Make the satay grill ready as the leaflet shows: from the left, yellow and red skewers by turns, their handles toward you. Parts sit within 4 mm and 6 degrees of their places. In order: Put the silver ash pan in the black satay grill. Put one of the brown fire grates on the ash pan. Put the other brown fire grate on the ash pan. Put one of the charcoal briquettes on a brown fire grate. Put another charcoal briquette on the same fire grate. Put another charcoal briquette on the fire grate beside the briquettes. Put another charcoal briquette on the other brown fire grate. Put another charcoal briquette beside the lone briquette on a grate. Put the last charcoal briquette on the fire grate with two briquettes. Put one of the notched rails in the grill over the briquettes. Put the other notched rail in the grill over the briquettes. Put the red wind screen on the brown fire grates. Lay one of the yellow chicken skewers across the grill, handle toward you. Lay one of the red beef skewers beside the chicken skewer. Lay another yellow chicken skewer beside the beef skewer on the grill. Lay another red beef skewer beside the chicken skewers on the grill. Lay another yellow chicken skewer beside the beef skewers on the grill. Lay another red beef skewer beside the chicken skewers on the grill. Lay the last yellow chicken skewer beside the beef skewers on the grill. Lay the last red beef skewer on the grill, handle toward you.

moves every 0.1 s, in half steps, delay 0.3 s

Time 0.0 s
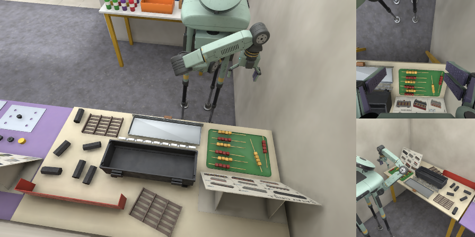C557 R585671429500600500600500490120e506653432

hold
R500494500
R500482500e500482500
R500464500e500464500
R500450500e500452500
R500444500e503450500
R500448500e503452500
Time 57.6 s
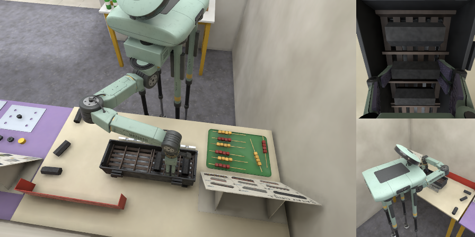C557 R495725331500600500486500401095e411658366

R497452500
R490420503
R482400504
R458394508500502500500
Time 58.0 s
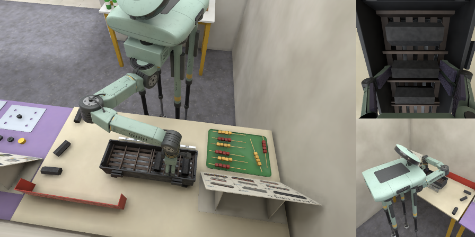C557 R495723331500600500486500401101e411657366

R432404513502506501500
R404436517502508501500
R384466519502508501500e421502570
R374500522500508500500
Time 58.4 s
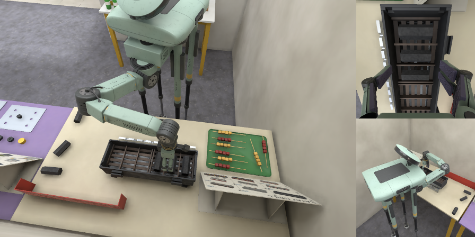C557 R490704332501600500486500401101e409649371

R375520525502508501500
R375530525502508501500
R376534523502508501500
R376534523502508501500
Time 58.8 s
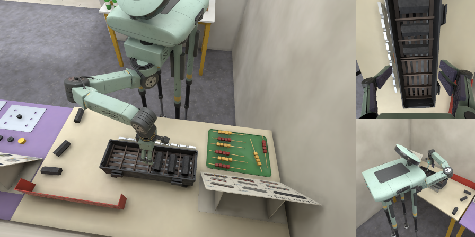C557 R465696337501600499479500402101e389649390

R377534521502510501500
R380534521500510503500
R380534521500508503500
R379534523502508501500
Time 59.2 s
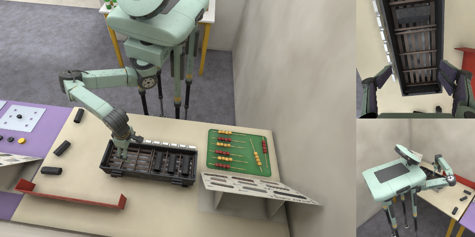C557 R442702341501600500474500403101e378655404

R379532523500508500500
R379534523499508502500
R379534523500508503500
R380532521502508501500
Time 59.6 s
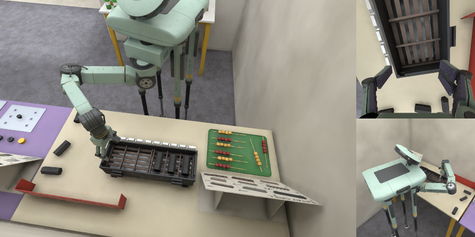C557 R414710346501600500467501405101e369664426

R380532521500510500500
R376534523499510502500
R380534521500508503500
R383532521500508503500
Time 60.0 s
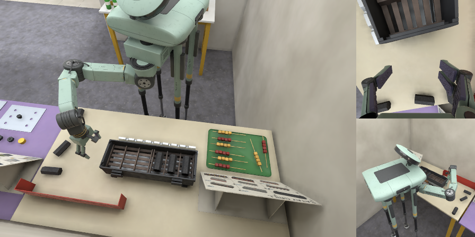C557 R391716350501600500463501407101e368669436

R380532521499508502500
R383530521499508502500
R391530520500508503500
R416524514500506503500
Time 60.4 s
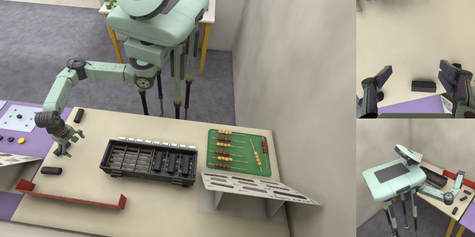C557 R362724356501600500456501410101e367674446

R447514507499504502500
R473506502
hold
hold
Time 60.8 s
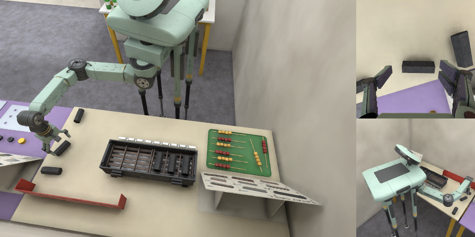C557 R342730360501600500452501412101e367676446

hold
hold
hold
R501512498
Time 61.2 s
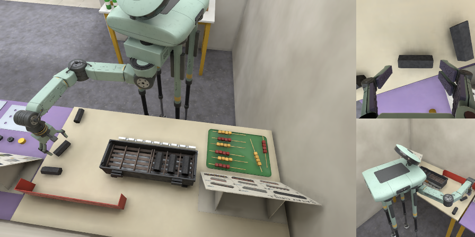C557 R340730360500600500451500413101e367676446

R503528500
R503544500e498528499
R500548500e498530499
R500540500e500524497
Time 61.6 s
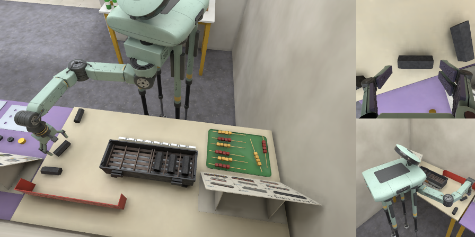C557 R340733360500600500451500413101e367678446

R500528500
R500514500
hold
hold
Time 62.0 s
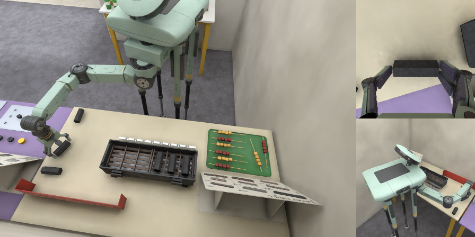C557 R340740360500600500451500413101e367682446

hold
R500500500500500500481
hold
hold
hold
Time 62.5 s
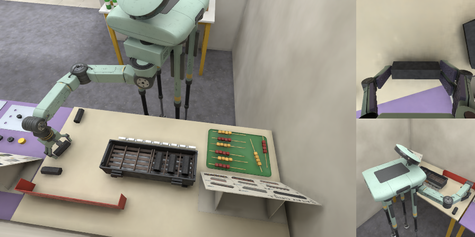C557 R340742360500600500451500413100e367683446

hold
hold
hold
R500500500500500500490
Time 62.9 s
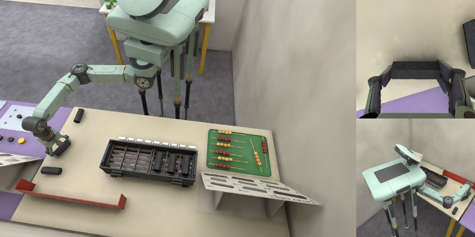C557 R340742360500600500451500413090e367683446

R500488500
R501466498
R507438498
R518412496
R539402492502496501500
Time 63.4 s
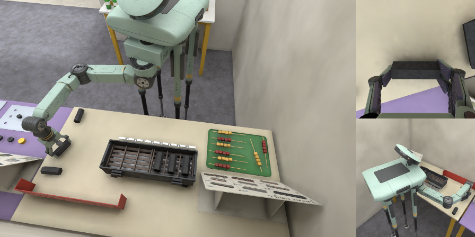C557 R340740360500600500451500413089e367682446

R563410488503492500500
R585432482501490498500
R600454479501490498500
R614470477500488500500e507456485
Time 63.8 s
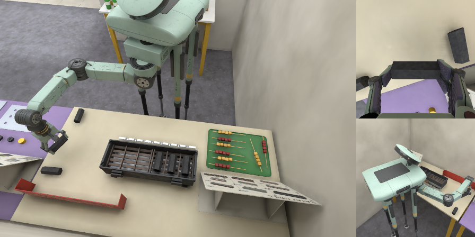C557 R345725359499600500452500412089e367674446

R621480475498486499500e507456481
R624486474500486497500
R625486473500486497500
R622488473501488498500
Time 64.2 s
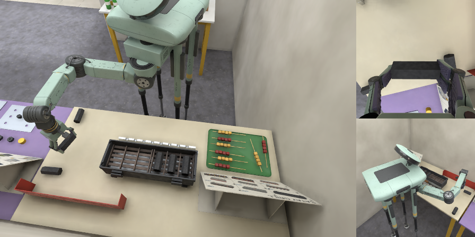C557 R368713354499600500460500408089e368664443

R624488474501488498500
R625486473500486497500
R624486474498486499500
R621488475498486499500
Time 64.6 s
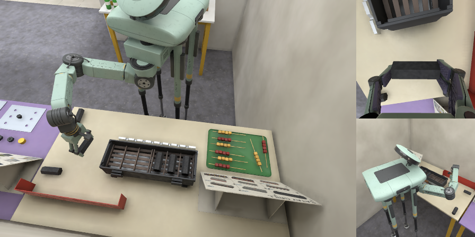C557 R390711349499600500468500405089e369661436

R618490475501486498500
R610500476501488498500
R596518478498490499500
R575544485498492499500
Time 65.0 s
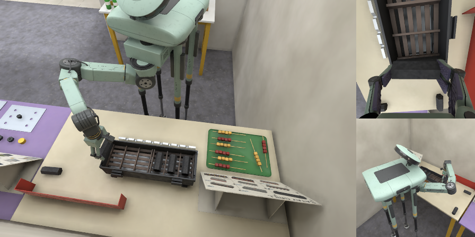C557 R416708344499600500477500403089e372657422

R554570489
R531574493500498497500
R512562497498498499500
R503538500
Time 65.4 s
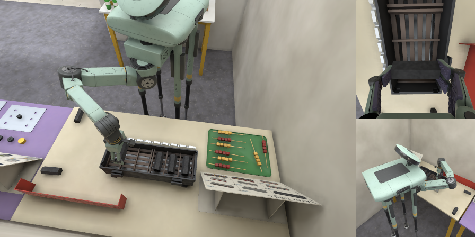C557 R438714339499600500486500401089e377657405

hold
hold
R499498502
hold
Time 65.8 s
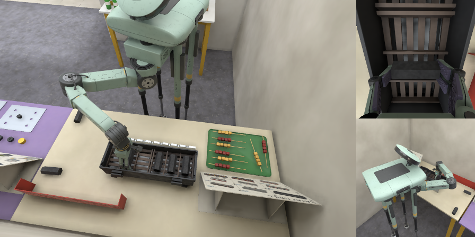C557 R440725339500600500486500401089e377662403

R500500500500500500514
R500500500500500500512
hold
hold
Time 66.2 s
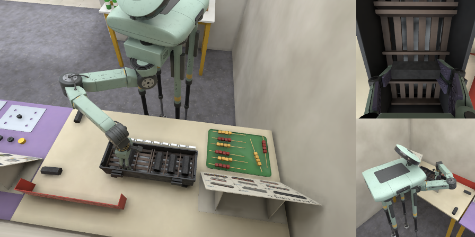C557 R440725339500600500486500401089e377662403

hold
hold
R500488500
R500466500
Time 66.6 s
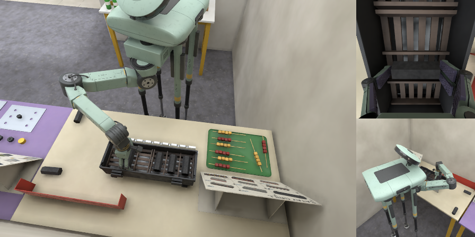C557 R440725339500600500486500401101e377662403

R494442505
R482422514
R462422529
R442442546501498498500
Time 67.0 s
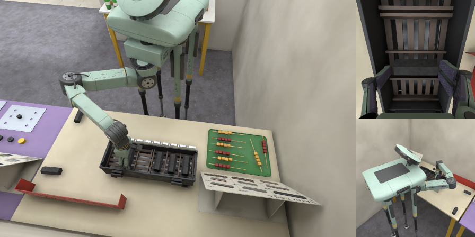C557 R440718339500600500487500401101e377659404

R426474559
R417500568502498501500
R414518572502496501500
R407528577
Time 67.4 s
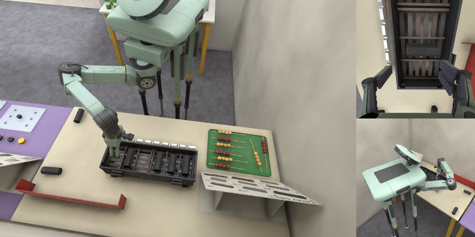C557 R429706348501600499487500401101e373655419

R403530579
R403530579502498501500
R406528576
R403530579502496501500e517526619
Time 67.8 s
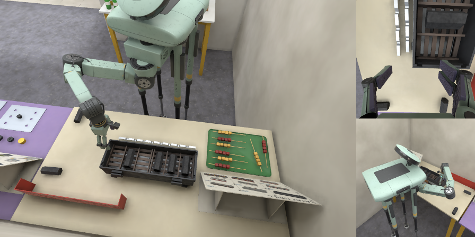C557 R412710362500600500489500401101e369660437

R403528579e529502613
R402528581502498501500e534506607
R403528579502498501500e533522591
R403530579e535530583
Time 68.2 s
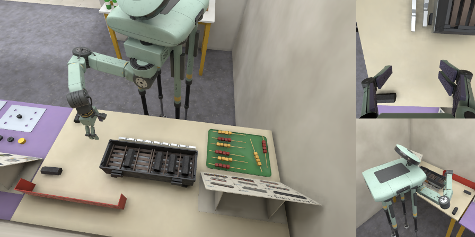C557 R393716378500600500491500400101e370668462

R404528578500498500500e535528570
R405528581502498501500e535524565
R408528576502498501500
R410528574500498503500
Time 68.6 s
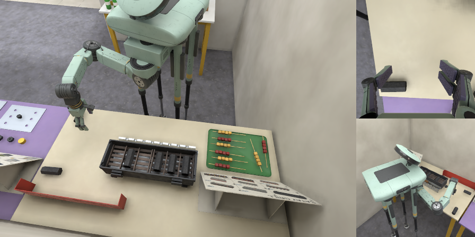C557 R372722395501600500493500400101e377672483

R425522561500498503500
R446516544502498501500
R468508526
R485504509
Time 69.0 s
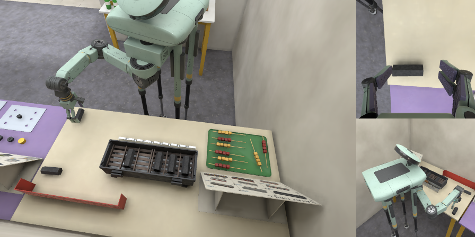C557 R351729413501600500495500400101e386678496

hold
hold
hold
hold
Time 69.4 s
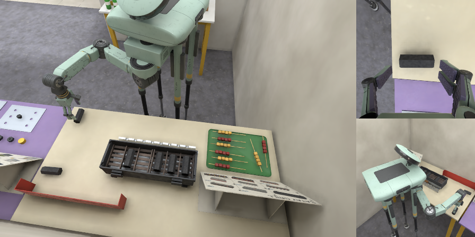C557 R347730416500600500495500400101e386678497

R501512498
R502528497497500500500
R504542498
R503546500
R501542498
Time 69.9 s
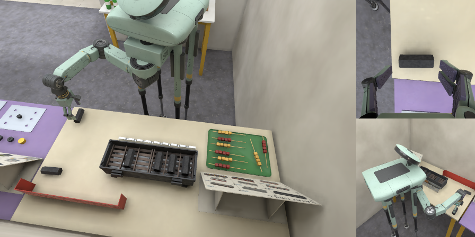C557 R347731416500600500495500400101e386679497

R498530499
R500516500
hold
hold
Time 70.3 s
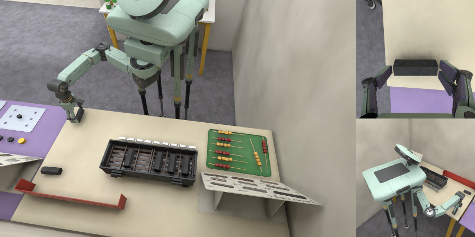C557 R348740415500600499495499400101e387683497

hold
R500500500500500500481
hold
hold
hold
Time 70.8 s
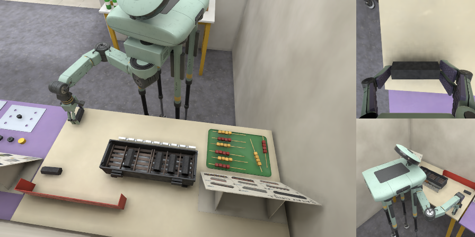C557 R348742415500600499495499400101e387684497

hold
hold
hold
R500500500500500500490
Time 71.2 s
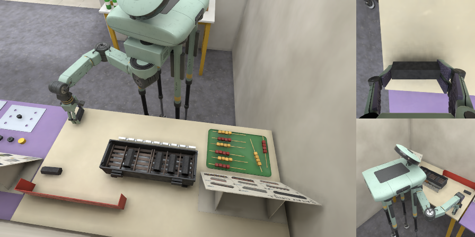C557 R348742415500600499495499400090e387684497

R502494497
R509486492
R522478479
R538474461
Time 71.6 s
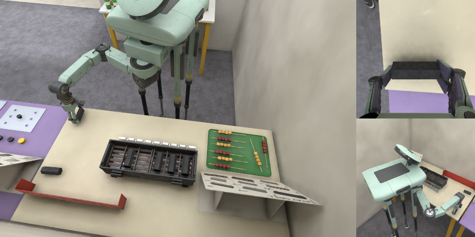C557 R348742415500600499495499400089e387684497

R556468444500502500500
R571460431
R579454424500502500500e466478446
R581454421501502498500e462478435
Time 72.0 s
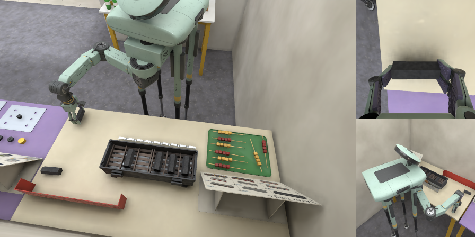C557 R354737409500600499495499400089e384681494

R582454420501504498500
R582454420
R584454418498502499500
R580454420498502499500
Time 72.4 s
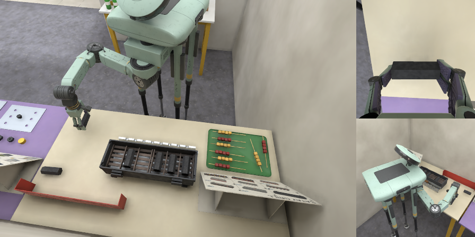C557 R370728393499600500493500400089e376676481

R581454418
R584454418498502499500
R582452420498504499500
R581454421
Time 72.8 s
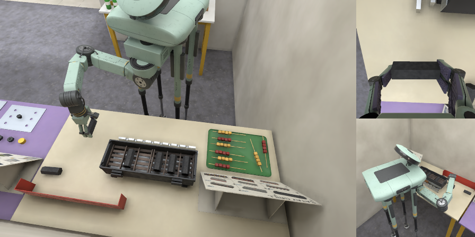C557 R385719378499600500491500400089e371670467

R578460422500502500500
R577468423500502500500
R573490428498504499500
R569522434
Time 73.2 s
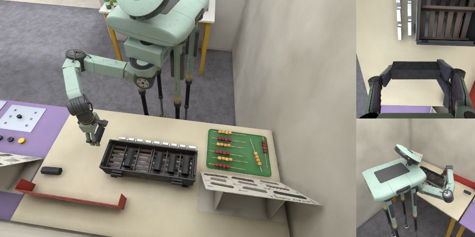C557 R403709361500600500489500401089e369660444

R553554448
R533578467
R514582485
R504568495
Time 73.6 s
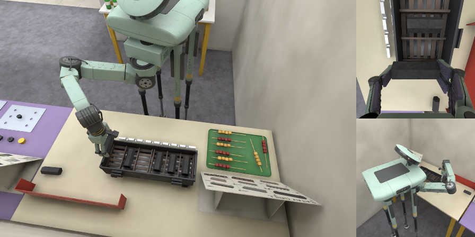C557 R420709344500600500487500401089e373656419

R500540500
R499518502500500500500
hold
R500500500
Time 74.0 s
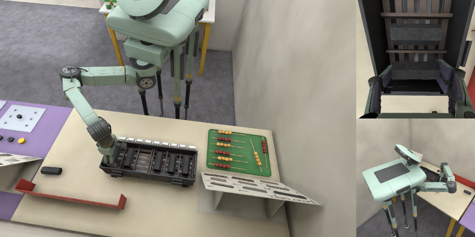C557 R423724341500600500487500401089e372663416

hold
R500500500500500500514
R500500500500500500512
hold
hold
